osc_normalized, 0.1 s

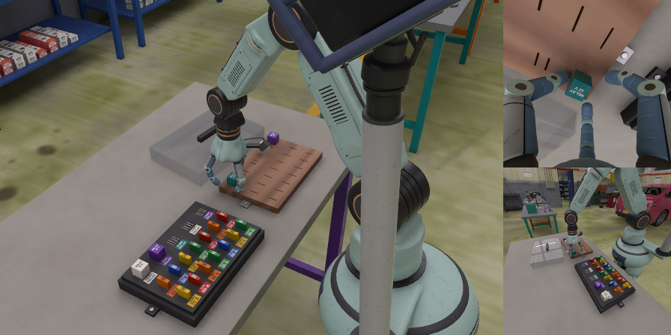R 412 -105 40, -1 0 -100, 0 100 0, 56, tips 0 -37 146, 31 18 146, -31 18 146. Base. Camera -170 766 904, 40 -68 -62, -86 -51 0

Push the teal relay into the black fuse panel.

[0.000, 0.000, 0.000, 0.000, 0.000, 0.000, 0.32, 0.000, 0.000, 0.000, 0.000, 0.000, 0.000, 0.000, 0.000, 0.000, 0.000, 0.000, 0.000]
